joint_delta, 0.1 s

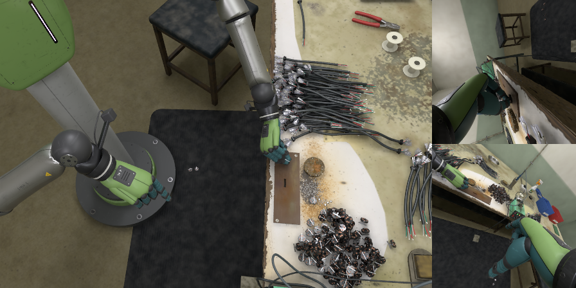R joints 52 20 -54 107 36 -87 35, 539 0 230, 0 0 -100, 89 46 0, 72, tips 15 -12 123, 15 105 124, 6 44 75, -10 40 66, -22 39 60. L joints 65 51 -112 63 55 19 -36, 670 389 22, 78 22 -58, -27 96 0, 0, tips 15 -41 124, 16 -54 126, 6 -44 68, -10 -40 61, -21 -40 55. Camera 877 -27 1031, -35 26 -90, 67 74 -5

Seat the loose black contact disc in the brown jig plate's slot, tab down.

R500500500500500500500499t500500500i500500500m500499501r500500500l500500500 L505505500508499495500500t500494499i501506498m500500498r500499498l500499498
